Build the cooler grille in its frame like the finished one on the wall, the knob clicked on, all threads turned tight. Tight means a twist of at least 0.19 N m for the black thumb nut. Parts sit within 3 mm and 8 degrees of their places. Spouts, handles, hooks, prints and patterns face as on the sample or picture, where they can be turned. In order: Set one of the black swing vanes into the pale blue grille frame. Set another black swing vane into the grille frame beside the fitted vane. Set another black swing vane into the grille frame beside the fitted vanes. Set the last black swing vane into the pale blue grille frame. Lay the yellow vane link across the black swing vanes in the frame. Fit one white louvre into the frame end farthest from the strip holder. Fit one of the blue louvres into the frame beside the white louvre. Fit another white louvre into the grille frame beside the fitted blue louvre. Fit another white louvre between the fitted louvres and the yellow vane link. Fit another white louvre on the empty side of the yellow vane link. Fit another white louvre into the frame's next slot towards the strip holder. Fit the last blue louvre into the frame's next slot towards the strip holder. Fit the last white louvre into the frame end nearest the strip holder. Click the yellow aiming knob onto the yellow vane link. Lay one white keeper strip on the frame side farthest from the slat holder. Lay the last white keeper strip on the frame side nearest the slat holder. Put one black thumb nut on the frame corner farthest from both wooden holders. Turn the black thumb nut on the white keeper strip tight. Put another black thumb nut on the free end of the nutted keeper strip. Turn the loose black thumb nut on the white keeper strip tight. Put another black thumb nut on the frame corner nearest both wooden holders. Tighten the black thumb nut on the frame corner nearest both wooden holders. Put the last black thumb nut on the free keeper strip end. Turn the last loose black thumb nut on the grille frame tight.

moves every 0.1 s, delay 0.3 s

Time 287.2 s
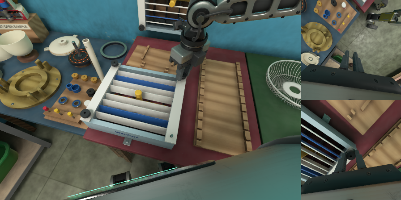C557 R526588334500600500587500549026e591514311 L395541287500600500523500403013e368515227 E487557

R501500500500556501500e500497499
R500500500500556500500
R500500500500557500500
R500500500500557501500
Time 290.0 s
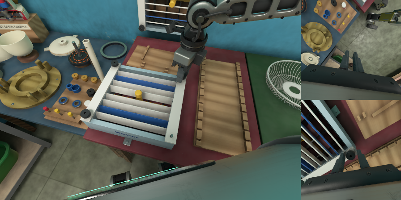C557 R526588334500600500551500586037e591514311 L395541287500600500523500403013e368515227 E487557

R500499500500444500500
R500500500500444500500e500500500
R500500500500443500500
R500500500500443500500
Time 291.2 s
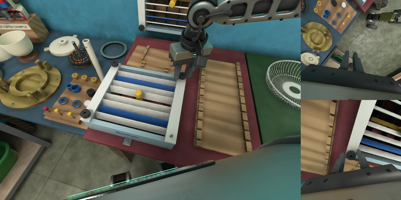C557 R526589334500600500407500464037e592516311 L395541287500600500523500403013e368515227 E487557

hold
hold
hold
hold
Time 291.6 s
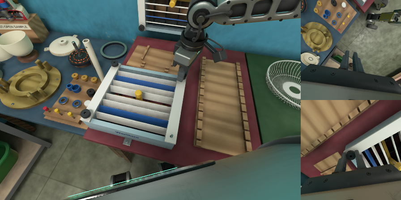C557 R526589334499600500444499417026e592516311 L395541287500600500523500403013e368515227 E487557

hold
R501500501500523500500e499496500
R501500501500546500500
R501500501500556499500
R501500501500557499500
R501500501500557499500e500499500
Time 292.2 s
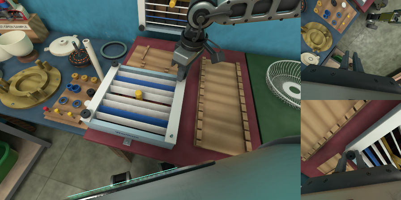C557 R526589334499600500428499431026e592516311 L395541287500600500523500403013e368515227 E487557

R501500500500558499500
R501500500500558499500e500498500
R501500500500557499500
R501500501499556500500e497497501
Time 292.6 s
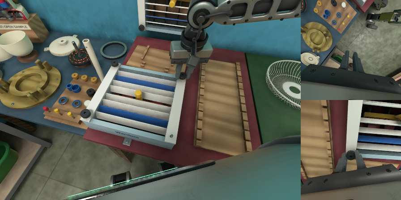C557 R526588334499600500400499505026e592515311 L395541287500600500523500403013e368515227 E487557

R501500501499557500500
R501500501499557500500
R500500500499556500500
R500500500499556500500e498499501
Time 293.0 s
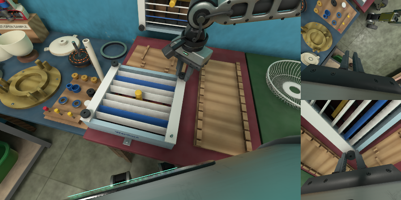C557 R526588334499600500436499577026e592515311 L395541287500600500523500403013e369515227 E487557

R500500501499556500500
R500500501499557500500
R501500501499557501500e498496500
R500500501499557501500
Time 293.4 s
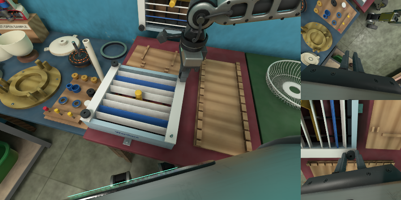C557 R526589334500600501513499599026e592515311 L395541287500600500523500403013e368515227 E487557

R500500501499556501500
R500500501499556501500
R500500501500557501500
R500500501500557501500e502500499
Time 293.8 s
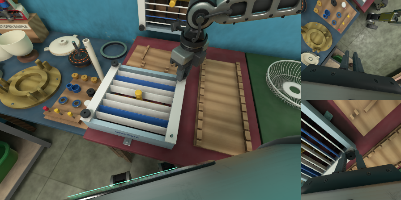C557 R526588334501600500582499558026e591513311 L395541287500600500523500403013e369515227 E487557

R500500501500556501500
R501500501500556501500e500496499
R501500501500557501500
R501500501501557501500
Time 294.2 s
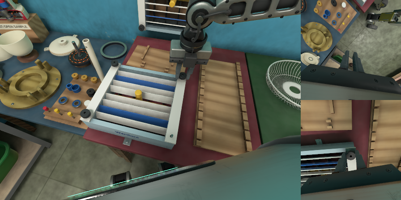C557 R526589334501600500598499479026e591514311 L395541287500600500523500403013e369515227 E487557

R501501501501556501500
R501501501501556500500
R501501501501553500511e501496499
R501501501501534500500
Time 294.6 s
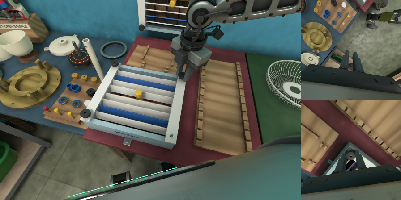C557 R526588334500600499552499414026e591513311 L395541287500600500523500403013e368515227 E487557

R500500500501513500500
hold
hold
hold
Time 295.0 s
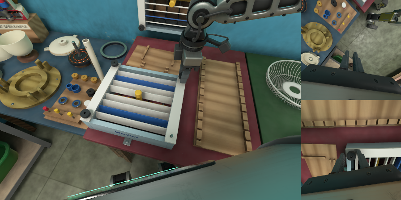C557 R526589334500600500493500400037e591512311 L395541287500600500523500403013e368515227 E487557

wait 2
R500500500500479500500
R500500500500458500500
R500500500500449500500
R500500500500448500500
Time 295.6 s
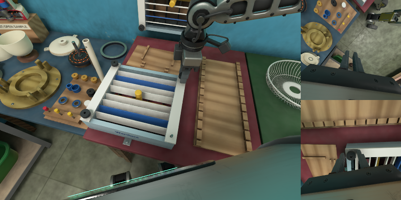C557 R526589334500600500493500400037e591512311 L395541287500600500523500403013e368515227 E487557

R500500500500448500500e500500500
R500500500500448500500
R500500500500448500500
R500500500500448500500
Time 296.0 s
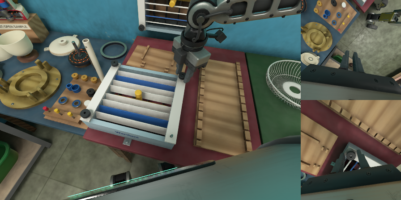C557 R526589334500600500557500418037e591513311 L395541287500600500523500403013e368515227 E487557

R500500501500447500500e500499500
R500500501500447500500
R500500500500448500500
R500500500500448500500
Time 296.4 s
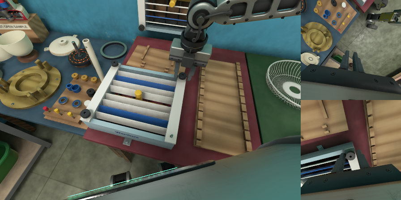C557 R526589334500600500598500479037e591514311 L395541287500600500523500403013e368515227 E487557

R500500500500448500500e500500500
R500500500500448500500
R500500500500448500500
R500500500500448500500
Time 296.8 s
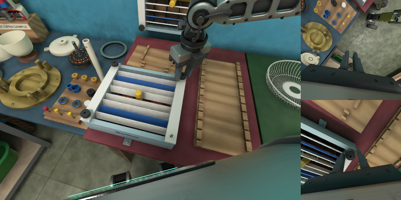C557 R526589334500600500585500553037e591514311 L395541287500600500523500403013e368515227 E487557

R500500500500448500500e500499500
R500500500500448500500
R500500500500448500500
R500501500500448500500
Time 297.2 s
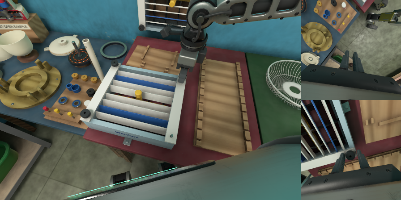C557 R526589334500600500525500597037e591515311 L395541287500600500523500403013e368515227 E487557

R500500500500448500500e499498500
R500500500500451500463
R499499500500469500500
R500500500499488500500
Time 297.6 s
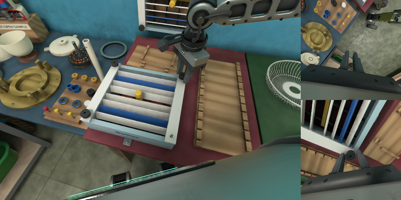C557 R526589334500600500451500587037e592515311 L395541287500600500523500403013e368515227 E487557

hold
hold
hold
hold
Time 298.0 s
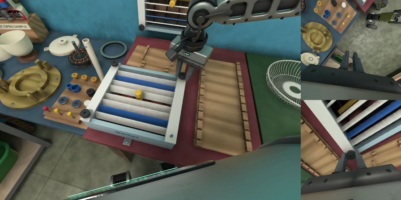C557 R526589334500600500417500556026e591514311 L395541287500600500523500403013e368515227 E487557

R500500500500521500500
R500500500500543500500
R500500500500552500500
R500500500500552500500e500499500
R500500500500552500500
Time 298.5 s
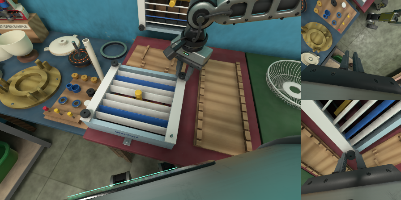C557 R526589334500600500430500571026e592515311 L395541287500600500523500403013e368515227 E487557

R499500500500552500500e500497500
R499500500500553500500
R500500500500498500500
hold
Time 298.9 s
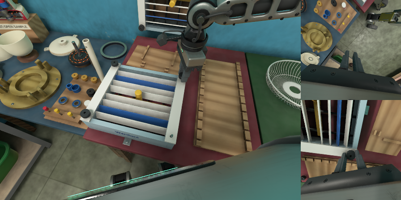C557 R526589334500600500497500600026e592515311 L395541287500600500523500403013e368515227 E487557

hold
hold
hold
R500500500500510500500
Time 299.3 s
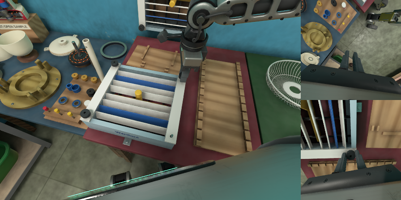C557 R526589334500600500506500600026e592515311 L395541287500600500523500403013e368515227 E487557

R500500500500519500500
R500500500500517500500
hold
hold
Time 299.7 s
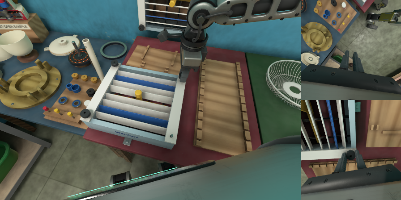C557 R526589334500600500513500599026e592515311 L395541287500600500523500403013e368515227 E487557

hold
R500500500500502500511
hold
R500500500500502500500
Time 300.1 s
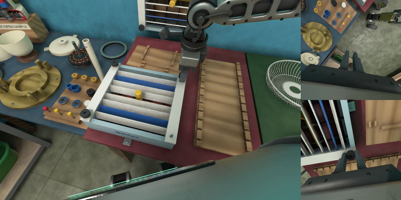C557 R526589334500600500522500597026e592515311 L395541287500600500523500403013e368515227 E487557

hold
hold
hold
hold
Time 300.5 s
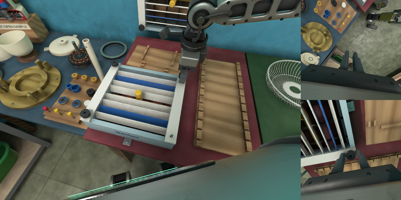C557 R526589334500600500524500597037e592515311 L395541287500600500523500403013e368515227 E487557

R500494500
R500488500
R500484500
R500486500
R500491500
hold
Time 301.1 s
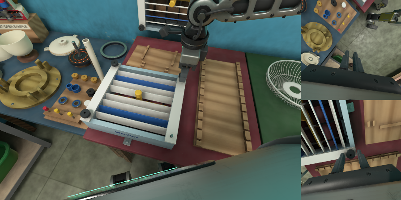C557 R526586334500600500525500597037e592514310 L395541287500600500523500403013e368515227 E487557

hold
hold
B500500497
B500500490
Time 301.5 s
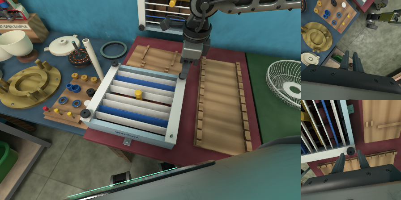C557 R526582334500600500524500597037e593513310 L395541287500600500523500403013e368515227 E487557

B500500479
B500500467
R501500500 L501500501 B500500456
B500500447
B500500439
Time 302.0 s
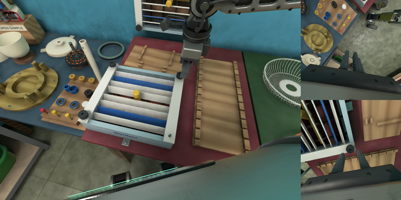C557 R526582334500600500524500597037e593513310 L395541287500600500523500403013e369515227 E487557

B500500432
R501500500 B500500426
L500500501 B500500422
B500500420
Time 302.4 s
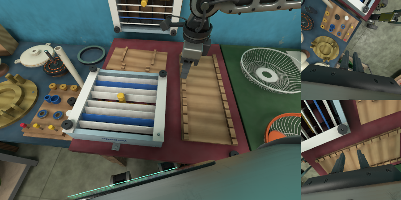C557 R526582334500600500524500597037e593513310 L395541288500600500523500403013e368515227 E487557

B500500419
B500500420
B500500423
B500500428
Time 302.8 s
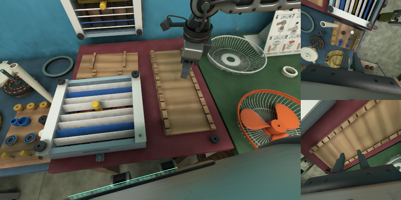C557 R527582334500600500524500597037e593513310 L395541288500600500523500403013e368515227 E487557

B500500434
B500500441
L500500499 B500500449
R499500500 B500500459
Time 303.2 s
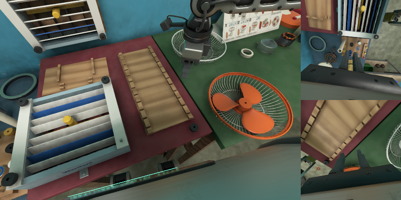C557 R527582334500600500524500597037e593513310 L395541288500600500523500403013e368515227 E487557

B500500470
B500500481
R499500500 L499500499
hold
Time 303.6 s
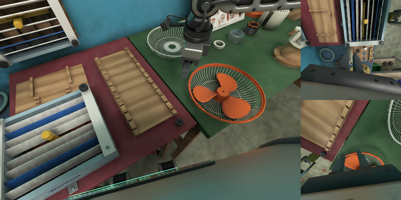C557 R526582334500600500524500597037e593513310 L395541288500600500523500403013e368515227 E487557

hold
hold
R500500500
hold
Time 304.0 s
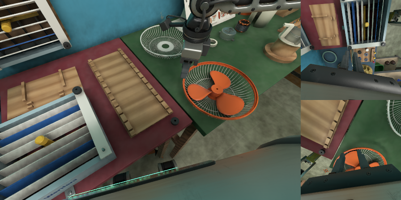C557 R526582334500600500524500597037e593513310 L395541287500600500523500403013e368515227 E487557

hold
R499502494500500500505
R498505488
R496509480500501500500
R495511475
R494512472500501500500
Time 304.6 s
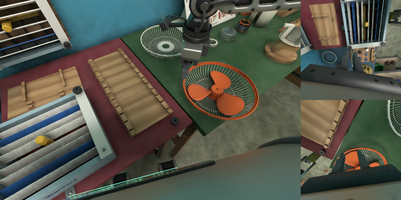C557 R526583333500600500524500597039e593513310 L395541287500600500523500403013e368515227 E487557

R494512472
R494512472500501500500
R494512472500502500500
R494512471
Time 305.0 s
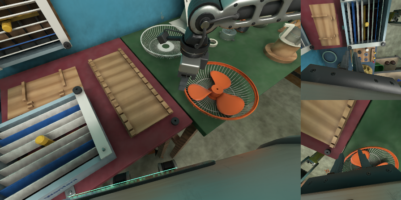C557 R524587323500600500526500597042e593514310 L395541287500600500523500403013e368515227 E487557

R494512471499501500500e492504506
R494512472e489503507
R494511473500501500500
R495509478
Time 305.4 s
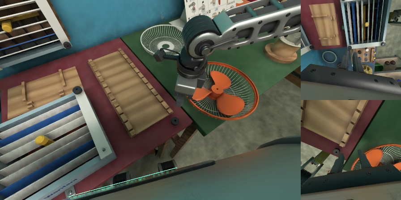C557 R521592311500600501528499596042e591517312 L395541287500600500523500403013e368515227 E487557

R496507484500501501500
R498504491
hold
hold
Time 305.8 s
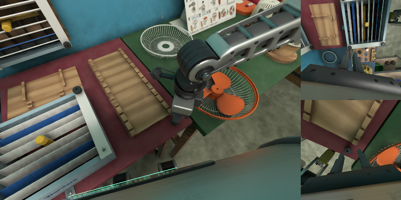C557 R519596300500600500529499596042e586519315 L395541287500600500523500403013e368515227 E487557

hold
R500504501
R500510501500500499500
R500516500
R500518500
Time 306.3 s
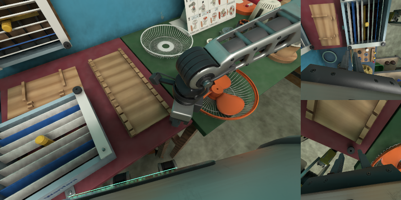C557 R518597298500600500529500596042e585520315 L395541287500600500523500403013e368515227 E487557

R501515500
R501509500500500500460
R500504500500500500460
R499501500500500500473
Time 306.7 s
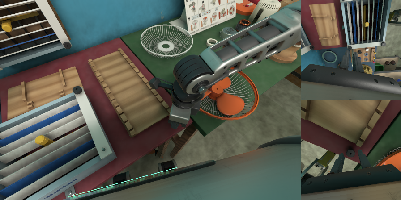C557 R518603298501600500529500596042e583523316 L395541287500600500523500403013e368515227 E487557

hold
hold
hold
R500494500
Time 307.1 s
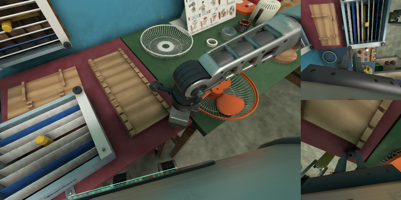C557 R519605298501600500529500596026e583525316 L395541287500600500523500403013e368515227 E487557

R500485500
R498470500e503481498
R495459498500499500500e500472499
R485455492500495500500
R475459486499492500500
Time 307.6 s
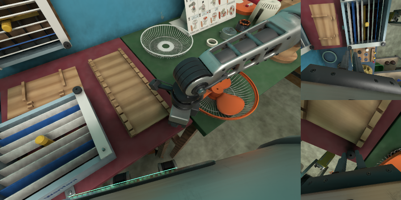C557 R518603298500600500529500596026e584523316 L395541287500600500523500403013e368515227 E487557

R464471481499489500500
R456482478500488500500
R451492475500486500500e435492512
R450497474500486500500e433495506
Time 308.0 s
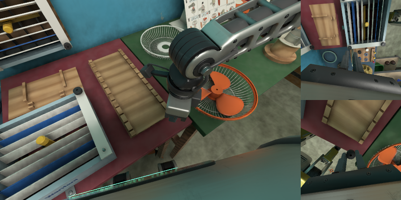C557 R513586295500600500523500597026e579513317 L395542287500600500523500403013e368516227 E487557

R451499474499486500500e436498500
R451498474499486501500e440501495
R452499474500486501500
R455501476500486501500
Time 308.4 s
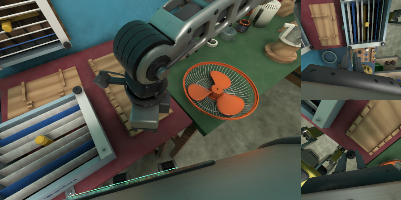C557 R493580285501600500504500600026e552508322 L395541287500600500523500403013e368515227 E487557

R466505482500490501500
R478508489500494501500
R489509496
R496506499500499500500
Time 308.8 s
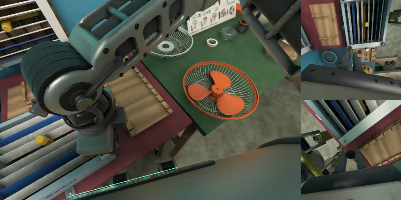C557 R473580274501600500483500599026e527509319 L395541287500600500523500403013e368515227 E487557

R500503500
hold
hold
hold
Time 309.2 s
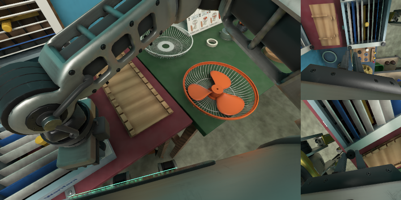C557 R467583271500600500478500598026e521512316 L395541287500600500523500403013e368515227 E487557

R502502500
R503505500
R503507500
R501508500
R500509500
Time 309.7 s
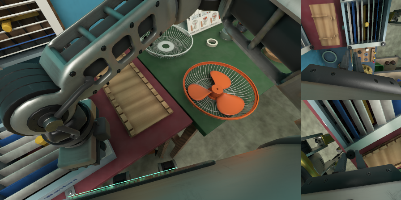C557 R467583271500600500478500597026e521512316 L395541287500600500523500403013e368515227 E487557

R500511500500503500500
R500512500500522500500
R501512500499542500500
R501512500499553499500
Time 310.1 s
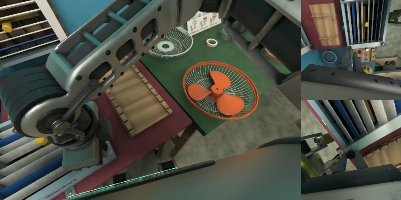C557 R467585272500600500478500597026e521513317 L395541287500600500523500403013e368515227 E487557

R502504499500555499500
R502503499500555499500
R502503499499555499500
R502503499499556499500
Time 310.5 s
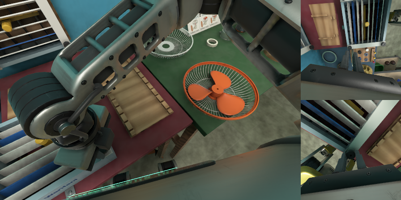C557 R467587271499600500527500596026e521513317 L395541287500600500523500403013e369515227 E487557

R501503499499556499500
R501503499499555499500e500496500
R501503499499555500500
R501503500499555500500
